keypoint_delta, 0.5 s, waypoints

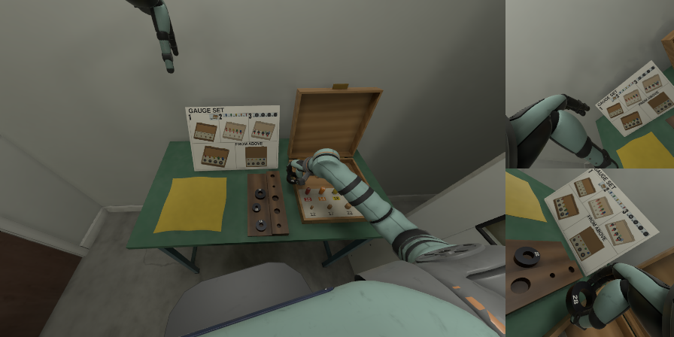R 170 553 424, -1 100 0, -41 -1 91, 46, tips 12 10 104, 18 70 105, 4 69 105. L -161 113 382, 0 100 0, 24 0 -97, 81, tips 13 10 103, 18 -89 104, 3 -90 105. Base. Head -14 49. Camera 657, 0 76 65, 100 0 0

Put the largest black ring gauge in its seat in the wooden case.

R620500462498499515502499482t501519497i499488499m500492499 L500500500499500499499500499 B500500500
